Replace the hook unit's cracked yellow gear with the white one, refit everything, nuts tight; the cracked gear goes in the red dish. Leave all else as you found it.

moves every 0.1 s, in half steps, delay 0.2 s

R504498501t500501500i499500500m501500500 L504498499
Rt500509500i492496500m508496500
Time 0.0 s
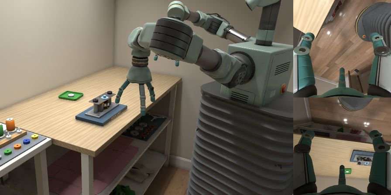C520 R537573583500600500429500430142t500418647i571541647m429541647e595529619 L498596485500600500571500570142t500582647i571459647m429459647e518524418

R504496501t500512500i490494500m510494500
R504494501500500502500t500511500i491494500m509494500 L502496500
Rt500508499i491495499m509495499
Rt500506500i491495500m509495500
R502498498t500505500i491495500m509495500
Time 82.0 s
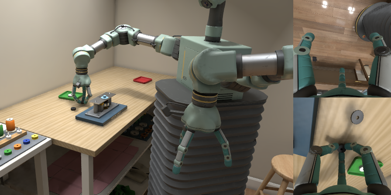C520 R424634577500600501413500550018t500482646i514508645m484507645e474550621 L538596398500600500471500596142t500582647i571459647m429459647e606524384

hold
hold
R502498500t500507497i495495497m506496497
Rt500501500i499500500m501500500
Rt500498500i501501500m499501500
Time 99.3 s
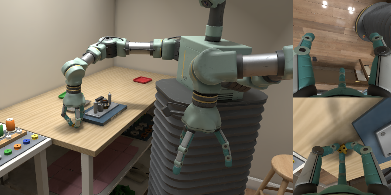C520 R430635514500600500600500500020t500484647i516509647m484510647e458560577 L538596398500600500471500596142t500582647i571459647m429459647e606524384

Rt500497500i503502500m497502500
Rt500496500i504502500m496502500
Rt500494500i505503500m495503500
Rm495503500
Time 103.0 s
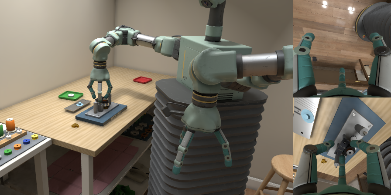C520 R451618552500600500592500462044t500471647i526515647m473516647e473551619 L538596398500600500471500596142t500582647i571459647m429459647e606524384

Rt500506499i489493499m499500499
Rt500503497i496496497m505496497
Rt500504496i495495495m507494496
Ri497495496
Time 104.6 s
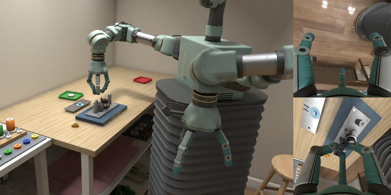C520 R449607548500600500592500461023t500481647i516511646m484511646e470546615 L538595398500600500471500596142t500582647i571459647m429459647e606524384

R440524386500496502500
R445544395
R452570410
R462594430498498502500
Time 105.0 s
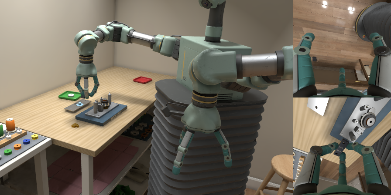C520 R438608529500600500593500462022t500481647i516511646m484511645e462544595 L538596398500600500471500596142t500582647i571459647m429459647e606524384

R474604454
R487598476498496500500
R495578491
R500556498500498502500
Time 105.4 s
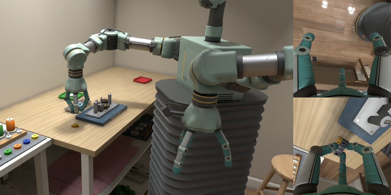C520 R431622515501600500593499464022t500481647i515511646m485511645e458553580 L538596398500600500471500596142t500582647i571459647m429459647e606524384

R502534500
Ri498497499m501496500
R502504502
hold
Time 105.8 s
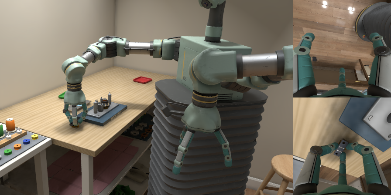C520 R431633514500600500594500465022t500481647i515511646m485511645e458560577 L538596398500600500471500596142t500582647i571459647m429459647e606524384

Rm503497499
hold
Rt500504499i498497499m502498499
Rt500501500i499499500m500499500
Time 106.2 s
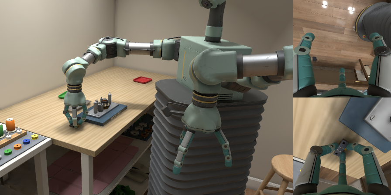C520 R430634514500600500594500465022t500481647i515511646m485511646e458561577 L538596398500600500471500596142t500582647i571459647m429459647e606524384

Rt500499500i501500500m499500500
Rt500498500i502501500m497501500
Rt500497500i504502500m496501500
Rt500496500i505502500m495502500
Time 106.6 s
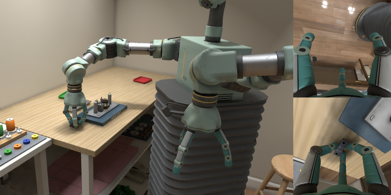C520 R431634514500600500594500465022t500480647i515511646m485511646e458561578 L538596398500600500471500596142t500582647i571459647m429459647e606524384

Rt500492499i508503500m493503500
Rt500494499m494502500
Ri505501501
Rt500499500m497500501
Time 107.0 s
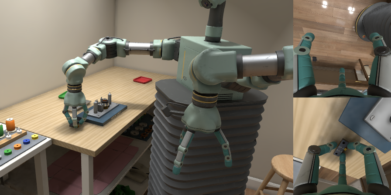C520 R431634514500600500594500465033t500475647i520513646m480513646e458561578 L538596398500600500471500596142t500582647i571459647m429459647e606524384

R502494502
R502478502
R502454502t500496500i504502500m496502500
R503422507t500494500i505503500m495503500
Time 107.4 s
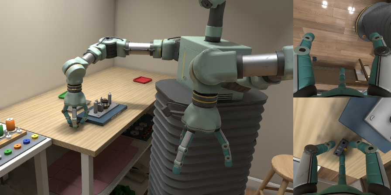C520 R431634514500600500594500465041t500471646i525515647m475514647e458561578 L538596398500600500471500596142t500582647i571459647m429459647e606524384

R510396514500498500500t500495500
R527390536500496500500
R548396560
R564420586500494498500
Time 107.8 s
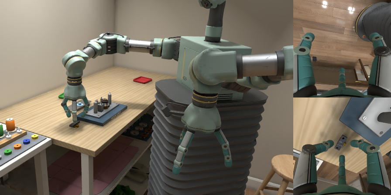C520 R431624514500600500594500465051t500466647i529517647m471517647e458554579 L538596398500600500471500596142t500582647i571459647m429459647e606524384

R576440600500494498500
R583460609500494498500
R585472609500494500500
R582482605
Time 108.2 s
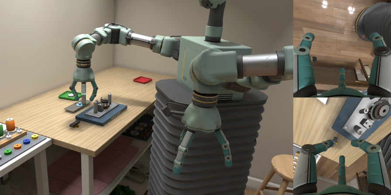C520 R440609526500600500595500468053t500466647i530517647m470517647e462545593 L538596398500600500471500596142t500582647i571459647m429459647e606524384

R575490596500494498500
R556500573500494498500
R537512548500494498500
R519532525500494498500
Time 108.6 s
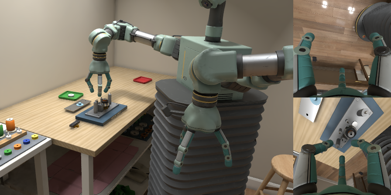C520 R453606544499600500596501471053t500466647i530517647m470517647e470544613 L538596398500600500471500596142t500582647i571459647m429459647e606524384

R508546511500494498500
R503540505
hold
R502506500
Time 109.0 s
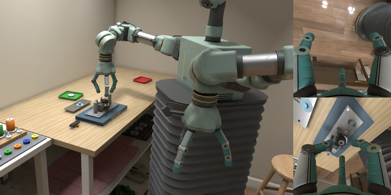C520 R458610550500600500597499474053t500466647i530517647m470517647e473546619 L538596398500600500471500596142t500582647i571459647m429459647e606524384

hold
hold
hold
R500512502
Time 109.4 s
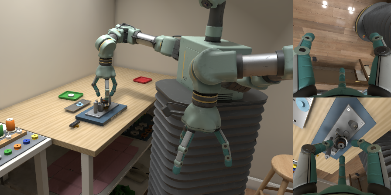C520 R458613550501600500597499475053t500466647i530517647m470517647e473548619 L538596398500600500471500596142t500582647i571459647m429459647e606524384

R500528502500498500500
R502538502500496500500
R502540502500494502500
R502534502
R502528502500496502500t500504500i496498500m504498500
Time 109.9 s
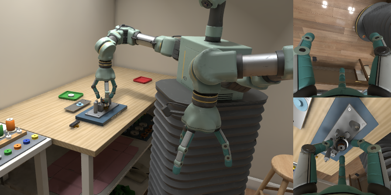C520 R458617550501600500597499476053t500466647i530517647m470517647e472550618 L538596398500600500471500596142t500582647i571459647m429459647e606524384

R500516500500500500500t500512500i489494500m511494500
R500506500500502500500t500512500i489494500m511494500
R498500500500506500500t500506500i489493500m511494500
R500500500500506500500t500503499i497498499m504497498
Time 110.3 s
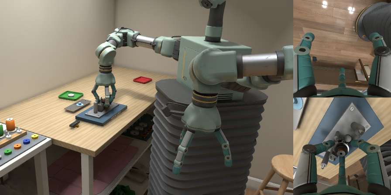C520 R458622550500600500598500478046t500469647i527516647m473515647e472553618 L538596398500600500471500596142t500582647i571459647m429459647e606524384

Rt500507497i492495496m509494495
Rt500512495i486493492m514491492
Rt500513494i484492492m515490492
R502498502t500509496i489495495m511492495
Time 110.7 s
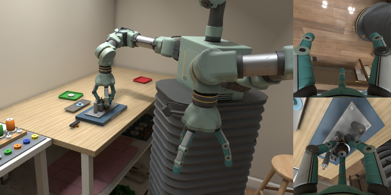C520 R457622550500600500597500475039t500472647i524513648m476514648e472553618 L538596398500600500471500596142t500582647i571459647m429459647e606524384

Rt500509497
hold
R502492502
R502480502
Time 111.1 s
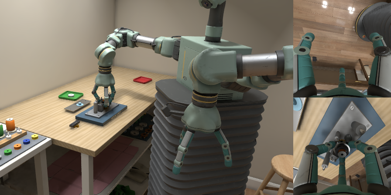C520 R457622550500600500597500475038t500473646i523513647m476514647e472553618 L538596398500600500471500596142t500582647i571459647m429459647e606524384

R502464502
R502450500
R502438502
R502428502t500510497i488494496m513492495e506456503
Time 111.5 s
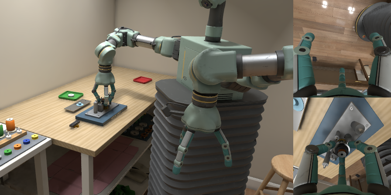C520 R457620550500600500597500475038t500472647i523513646m476514647e472552618 L538596398500600500471500596142t500582647i571459647m429459647e606524384

R505428519t500512496i487493495m514491494
R512440544i485492494m515491494
R519460580
R527476609
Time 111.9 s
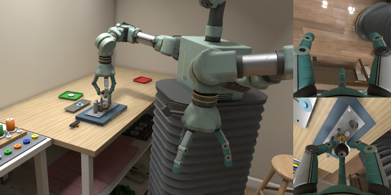C520 R457609550500600500597500475038t500473647i523513647m476514647e473546619 L538595398500600500471500596142t500582647i571459647m429459647e606524384

R530492626i486492494
R533508632
R530528628
R529550619
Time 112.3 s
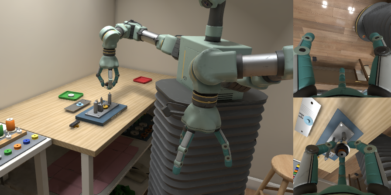C520 R461604566500600500597500475038t500473647i523513647m476514647e484545632 L538596398500600500471500596142t500582647i571459647m429459647e606524384

R526574601
R521596580
R516604557
R509600534
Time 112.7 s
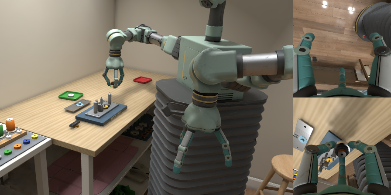C520 R465612586500600499597500475038t500473647i523513647m476514647e501552647 L538595398500600500471500596142t500582647i571459647m429459647e606524384

R506582517
R503560505
R502534500
R502516500
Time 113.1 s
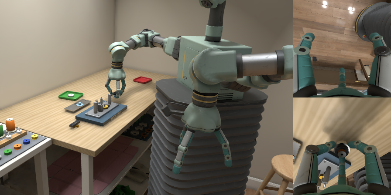C520 R467629593500600500597500475038t500473647i523513647m476514647e506557650 L538595398500600500471500596142t500582647i571459647m429459647e606524384

hold
R502498500
hold
hold
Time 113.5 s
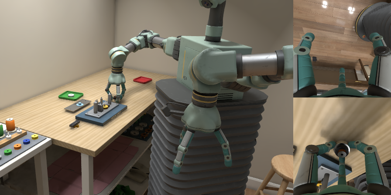C520 R467634594500600500597500475038t500473647i523513647m476514647e506558650 L538596398500600500471500596142t500582647i571459647m429459647e606524384

hold
hold
hold
R500498498
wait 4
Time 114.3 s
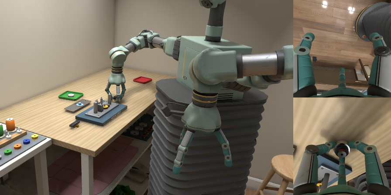C520 R467634593500600500597500475038t500473647i523513647m476514647e506558650 L538596398500600500471500596142t500582647i571459647m429459647e606524384

Rt500506498i493496497m508495497
Rt500499500i499500500m501500500
Rt500498500i501501500m499501500
Rt500497500i502501500m498501500
Rt500497500i503502500m497502500
Rt500495500i506503500m495503500
Ri505503500
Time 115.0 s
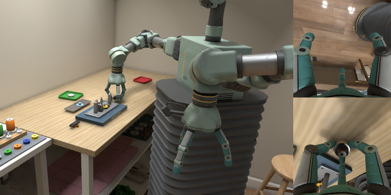C520 R467634593500600500597500475042t500470647i525514647m474515647e505558650 L538596398500600500471500596142t500582647i571459647m429459647e606524384

hold
hold
hold
R502488502m500499500
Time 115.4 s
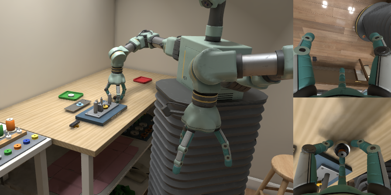C520 R467634593500600500597500475053t500465647i530517647m470518647e505558650 L538596398500600500471500596142t500582647i571459647m429459647e606524384

R502468502
R500438498500502500500t500501500i499499500m501499500
R501408490
R496394469500504500500e480468487
R491394440500506500500e448460468
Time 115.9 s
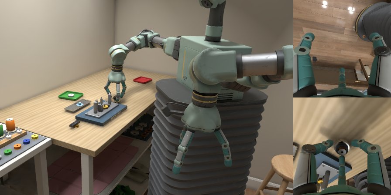C520 R467630593500600500597500475053t500465647i530518647m470517647e506558650 L538596398500600500471500596142t500582647i571459647m429459647e606524384

R483412409500508500500e417452445
R480432388500508498500e399452427
R478452375500508500500
R477466369500508500500
